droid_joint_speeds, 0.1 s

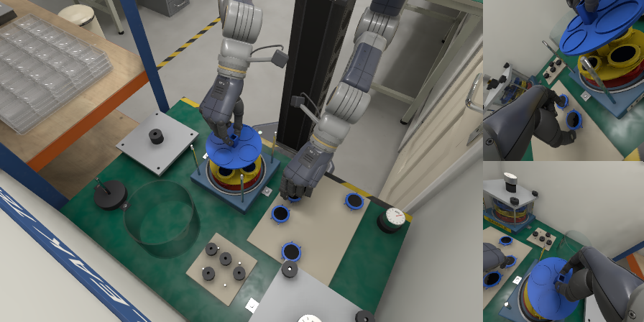R joints -39 16 1 93 -17 -74 43, 466 54 165, 1 19 -98, 100 -3 1, 5, tips 15 32 124, 16 58 125, 7 45 63, -10 43 56, -22 41 51. L joints 17 -7 -9 96 10 -53 -26, 436 217 52, 2 7 -100, -98 21 0, 35, tips 15 -12 125, 15 -82 125, 6 -43 74, -10 -41 66, -21 -40 59. Torso joints 719. Base. Camera 783 305 691, -44 -32 -84, -56 83 -2

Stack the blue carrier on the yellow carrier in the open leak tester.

[0.00, -0.03, 0.00, -0.06, -0.01, 0.08, 0.03, 1.00, 0.000, 0.000, 0.000, 0.000, 0.000, 0.000, 0.000, 0.000, 0.000, 0.000, 0.000, 0.000, 0.000, 0.000, 0.000, 0.00, 0.00, 0.00, 0.00, 0.00, 0.00, 0.00, 0.63, 0.000, 0.000, 0.000, 0.000, 0.000, 0.000, 0.000, 0.000, 0.000, 0.000, 0.000, 0.000, 0.000, 0.000, 0.000, 0.000, 0.000, 0.000, 0.00]
